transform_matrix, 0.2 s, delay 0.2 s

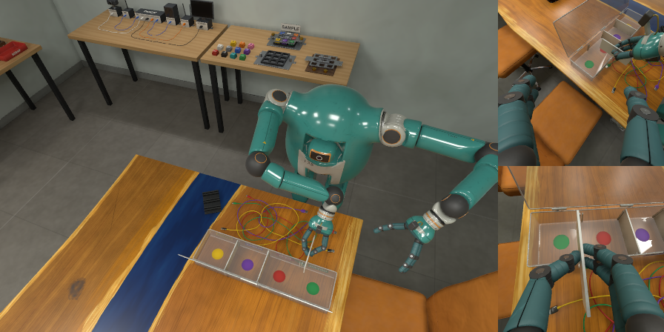R 498 62 893, 65 -12 -75, -7 -99 9, 0, tips 0 -7 145, 12 8 146, -12 7 146. L 468 310 1036, 46 -54 -70, -77 -64 -1, 126, tips 0 75 145, 12 -74 147, -12 -74 147. Base. Camera 1075 92 2017, -60 -28 -75, -37 93 -4
right matrix: 0.752 -0.073 0.655 0.498 0.007 -0.993 -0.119 0.062 0.659 0.094 -0.746 0.893; gripper: 0.000; thumb: 0.000 -0.007 0.145; index: 0.012 0.008 0.146; middle: -0.012 0.007 0.146
left matrix: 0.446 -0.767 0.461 0.468 -0.544 -0.642 -0.540 0.310 0.710 -0.010 -0.704 1.036; gripper: 0.126; thumb: 0.000 0.075 0.145; index: 0.012 -0.074 0.147; middle: -0.012 -0.074 0.147
base: 0.000 0.000 0.000

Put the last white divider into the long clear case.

right matrix: 0.752 -0.073 0.655 0.498 0.007 -0.993 -0.119 0.061 0.659 0.094 -0.746 0.894; thumb: 0.000 0.021 0.127; index: 0.012 -0.016 0.133; middle: -0.012 -0.014 0.134
left matrix: 0.446 -0.767 0.461 0.467 -0.545 -0.642 -0.540 0.309 0.710 -0.010 -0.704 1.036
base: 0.012 -0.057 0.000
